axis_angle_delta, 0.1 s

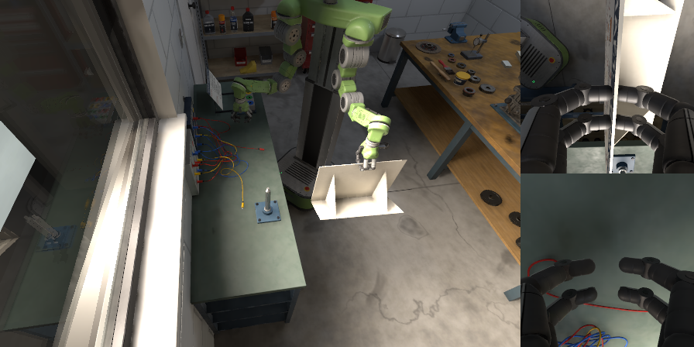R 385 -283 88, 0 1 -100, -61 79 1, 23, tips 18 -19 130, 18 20 131, -18 19 130, -18 -20 131. L 361 487 216, 1 1 -100, 70 72 1, 0, tips 18 13 129, 18 -2 128, -18 -2 129, -18 13 129. Base. Camera 1342 685 1250, -48 -41 -78, -65 76 -1

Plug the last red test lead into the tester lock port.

right position: 0.2 0.3 0.0; rotation: -0.73 0.68 -0.03 0.2; gripper: 2.3; thumb: 0.0 0.1 0.0; index: 0.0 0.0 0.0; middle: 0.0 0.0 0.0; ring: 0.0 -0.1 0.0
left position: 0.2 0.3 -0.2; thumb: 0.0 -1.1 -0.7; index: 0.0 1.6 -1.4; middle: 0.0 1.6 -1.3; ring: 0.0 -1.8 -1.3
base: 2.7 2.9 0.1
